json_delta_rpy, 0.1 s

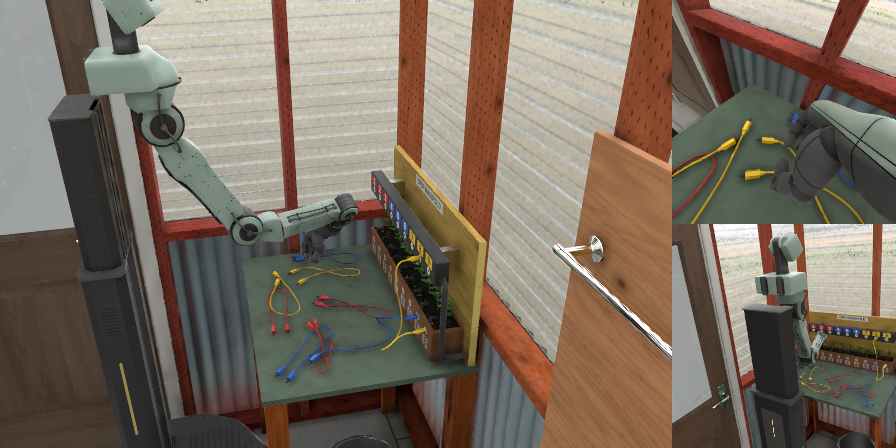R 483 191 58, -34 -24 -91, -21 96 -17, 11, tips 22 35 129, 23 78 131, 8 52 89, -13 49 80. Base. Camera 235 -1622 1121, 17 88 -45, 98 -20 -2

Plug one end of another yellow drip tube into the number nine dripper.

{"arm": {"position": {"x": -5.3, "y": 7.7, "z": -5.9}, "rotation": {"roll": 2.8, "pitch": 0.2, "yaw": 3.0}, "grip": 0.09}}
